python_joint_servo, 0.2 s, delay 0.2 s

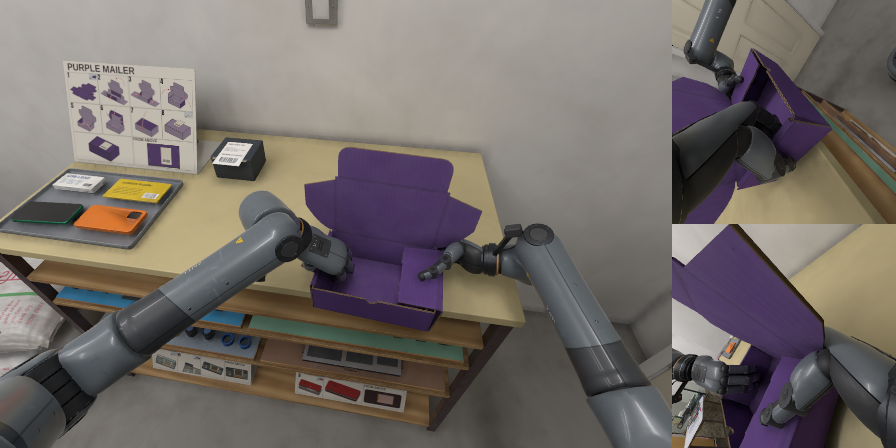R joints 25 26 -13 78 99 -68 21, 582 -75 916, -43 88 -18, 89 38 -26, 96, tips 18 -8 122, 29 106 123, 6 107 124, -18 107 121. L joints 23 38 -33 112 56 -69 -54, 548 97 882, 38 8 -92, 4 99 10, 20, tips 16 -29 123, 25 -66 124, 6 -65 123, -14 -60 120. Torso joints 686. Base. Camera 129 12 1444, 70 11 -70, 15 -99 0
right.servo_j([0.428, 0.462, -0.231, 1.365, 1.731, -1.195, 0.359])
right.gripper.move(0.096)
right.move_thumb(0.018, -0.008, 0.122)
right.move_index(0.029, 0.106, 0.123)
right.move_middle(0.006, 0.107, 0.124)
right.move_ring(-0.018, 0.107, 0.121)
left.servo_j([0.397, 0.665, -0.582, 1.948, 0.972, -1.200, -0.938])
left.gripper.move(0.020)
left.move_thumb(0.016, -0.029, 0.123)
left.move_index(0.025, -0.066, 0.124)
left.move_middle(0.006, -0.065, 0.123)
left.move_ring(-0.014, -0.060, 0.120)
torso.move(0.686)
base.move(0.000, 0.000, 0.000)

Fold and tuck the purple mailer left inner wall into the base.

right.servo_j([0.433, 0.459, -0.230, 1.352, 1.733, -1.197, 0.350])
right.move_thumb(0.015, -0.008, 0.122)
right.move_middle(0.006, 0.106, 0.124)
right.move_ring(-0.018, 0.106, 0.121)
left.servo_j([0.414, 0.652, -0.535, 1.868, 1.126, -1.218, -0.991])
left.gripper.move(0.005)
left.move_thumb(0.023, -0.060, 0.111)
left.move_index(0.023, -0.045, 0.117)
left.move_middle(0.006, -0.059, 0.121)
base.move(0.000, 0.000, 0.001)
